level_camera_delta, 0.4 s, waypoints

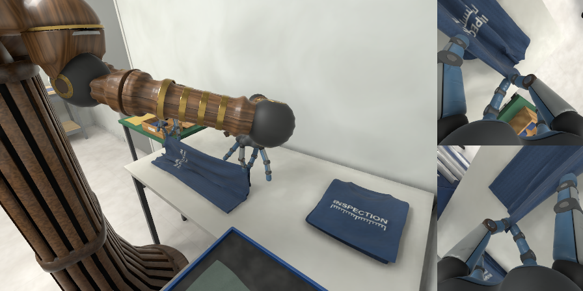R 79 544 801, -21 95 -21, 67 30 68, 0, tips 0 -9 180, 128 0 171, 1 10 180, -116 0 177. L -365 545 1242, -21 95 -21, -67 -30 -68, 0, tips 0 7 180, 115 0 177, 1 -11 179, -116 0 177. Base. Camera 694, -4 47 88, 100 8 0

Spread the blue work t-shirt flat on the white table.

R520529519500500499501t500527482i501500499m500463473r500500500 L518529519500500500500t500474483m499535474r500500500
